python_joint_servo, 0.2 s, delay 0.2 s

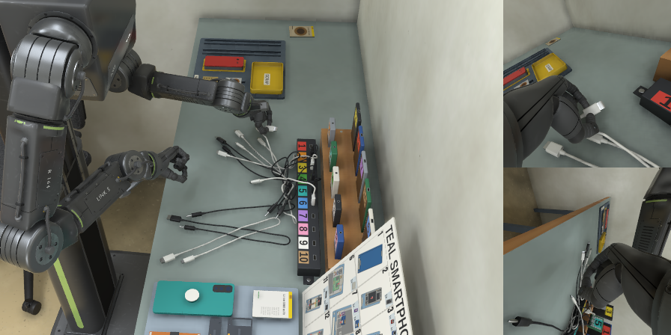R joints -11 38 -66 121 -28 -29 -24, 237 0 66, 74 10 -67, -14 99 0, 0, tips 14 33 90, 16 42 91, 5 37 57, -8 35 50, -18 33 46. L joints -13 1 -11 104 -38 -73 102, 412 230 29, 36 -10 -93, -20 -98 3, 4, tips 15 -26 91, 15 -48 92, 6 -37 53, -8 -35 47, -18 -35 43. Torso joints 879. Base. Camera 492 -991 1109, -7 70 -71, 99 11 0
right.servo_j([-0.195, 0.668, -1.150, 2.115, -0.480, -0.503, -0.419])
right.gripper.move(0.000)
right.move_thumb(0.014, 0.033, 0.090)
right.move_index(0.016, 0.042, 0.091)
right.move_middle(0.005, 0.037, 0.057)
right.move_ring(-0.008, 0.035, 0.050)
right.move_little(-0.018, 0.033, 0.046)
left.servo_j([-0.220, 0.017, -0.184, 1.819, -0.661, -1.281, 1.777])
left.gripper.move(0.004)
left.move_thumb(0.015, -0.026, 0.091)
left.move_index(0.015, -0.048, 0.092)
left.move_middle(0.006, -0.037, 0.053)
left.move_ring(-0.008, -0.035, 0.047)
left.move_little(-0.018, -0.035, 0.043)
torso.move(0.879)
base.move(0.000, 0.000, 0.000)

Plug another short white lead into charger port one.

right.move_thumb(0.014, 0.034, 0.089)
right.move_index(0.017, 0.040, 0.090)
right.move_middle(0.005, 0.037, 0.056)
left.servo_j([-0.260, 0.189, -0.254, 1.930, -0.473, -1.195, 1.543])
left.gripper.move(0.000)
left.move_thumb(0.015, -0.033, 0.088)
left.move_index(0.017, -0.041, 0.088)
left.move_ring(-0.009, -0.035, 0.047)
